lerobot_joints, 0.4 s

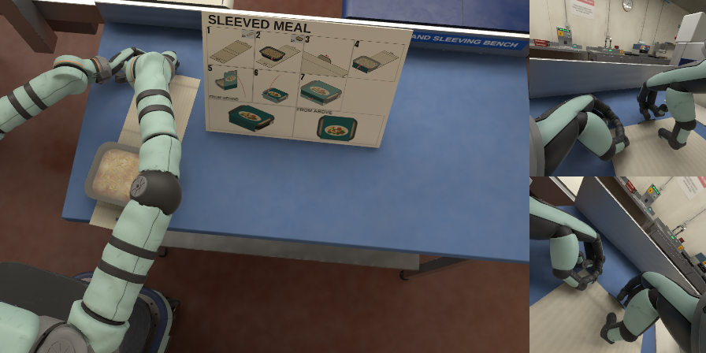R joints 111 35 -107 51 -96 54 -156, 736 -123 905, -5 0 -100, 100 7 -5, 14, tips 14 18 91, 15 53 89, 5 36 62. L joints 83 18 -47 46 72 -38 70, 741 -71 900, 8 -79 -61, -100 -10 0, 0, tips 16 -34 89, 17 -41 91, 5 -38 53. Torso joints 169. Base. Camera 250 -514 1963, 28 8 -96, 30 -95 1
{"right_j1.pos": 111.0, "right_j2.pos": 35.4, "right_j3.pos": -106.7, "right_j4.pos": 50.8, "right_j5.pos": -96.1, "right_j6.pos": 54.4, "right_j7.pos": -155.7, "right_grip.pos": 17, "right_thumb_x.pos": 13.9, "right_thumb_y.pos": 18.3, "right_thumb_z.pos": 90.6, "right_index_x.pos": 15.0, "right_index_y.pos": 53.2, "right_index_z.pos": 89.4, "right_middle_x.pos": 5.0, "right_middle_y.pos": 36.4, "right_middle_z.pos": 62.0, "left_j1.pos": 82.7, "left_j2.pos": 17.7, "left_j3.pos": -46.9, "left_j4.pos": 46.5, "left_j5.pos": 72.1, "left_j6.pos": -37.7, "left_j7.pos": 70.0, "left_grip.pos": 0, "left_thumb_x.pos": 15.7, "left_thumb_y.pos": -33.7, "left_thumb_z.pos": 89.4, "left_index_x.pos": 16.6, "left_index_y.pos": -41.1, "left_index_z.pos": 91.0, "left_middle_x.pos": 5.4, "left_middle_y.pos": -38.2, "left_middle_z.pos": 52.5, "t1.pos": 169.0, "forward.pos": 0.0, "left.pos": 0.0, "turn_left.pos": 0.0}

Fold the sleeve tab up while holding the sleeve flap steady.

{"right_j1.pos": 111.4, "right_j2.pos": 36.0, "right_j3.pos": -106.9, "right_j4.pos": 52.2, "right_j5.pos": -96.5, "right_j6.pos": 54.2, "right_j7.pos": -154.7, "right_grip.pos": 21, "right_thumb_x.pos": 14.3, "right_thumb_y.pos": 17.5, "right_thumb_z.pos": 90.6, "right_index_x.pos": 13.6, "right_index_y.pos": 59.1, "right_index_z.pos": 91.6, "right_middle_x.pos": 5.0, "right_middle_y.pos": 37.3, "right_middle_z.pos": 62.4, "left_j1.pos": 82.6, "left_j2.pos": 17.1, "left_j3.pos": -46.9, "left_j4.pos": 45.3, "left_j5.pos": 72.4, "left_j6.pos": -37.1, "left_j7.pos": 68.9, "left_grip.pos": 0, "left_thumb_x.pos": 17.5, "left_thumb_y.pos": -49.8, "left_thumb_z.pos": 79.7, "left_index_x.pos": 19.3, "left_index_y.pos": -26.5, "left_index_z.pos": 79.5, "left_middle_x.pos": 5.4, "left_middle_y.pos": -38.2, "left_middle_z.pos": 52.5, "t1.pos": 168.5, "forward.pos": 0.0, "left.pos": -0.1, "turn_left.pos": 0.0}
